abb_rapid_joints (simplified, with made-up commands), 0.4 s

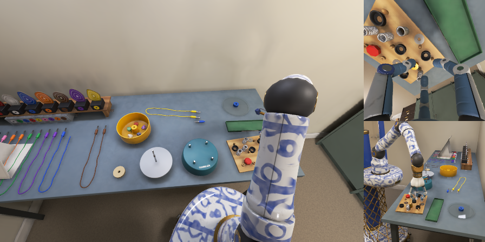R joints -12 44 -33 92 28 53 14, 557 -97 95, -1 0 -100, 70 -71 -1, 42, tips 0 -29 147, 25 15 147, -25 15 147. Torso joints 586. Base. Head 19 52. Camera 11 174 753, 58 20 -79, 32 -95 0
MoveAbsJ [-11.6,43.8,-32.7,92.0,27.9,53.2,14.0], v10, fine, tool0;
g_MoveTo 41.9;
Set_thumb [0.0,-29.0,146.9];
Set_index [25.1,14.5,146.6];
Set_middle [-24.9,14.6,146.8];
Set_torso [585.8];
Set_base [0.0,0.0,0.0];
Set_head [18.8,52.1];

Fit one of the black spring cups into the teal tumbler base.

MoveAbsJ [-9.8,44.3,-31.7,91.9,28.7,52.3,11.7], v30, fine, tool0;
g_MoveTo 42.1;
Set_thumb [0.0,-29.1,146.9];
Set_index [25.4,14.2,146.6];
Set_middle [-24.2,14.1,146.8];
Set_base [0.0,0.1,0.0];
